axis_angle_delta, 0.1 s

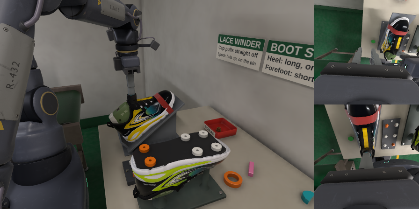R 356 204 1023, 1 1 -100, 0 -100 -1, 0. L 377 365 1103, 19 0 -98, 0 -100 0, 28. Base. Camera 253 -379 1247, 29 86 -43, 95 -32 -2

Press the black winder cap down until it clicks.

right position: -0.1 -0.1 -1.6; rotation: -0.88 0.48 0.03 0.4; gripper: 0.0
left position: 0.0 0.0 0.0
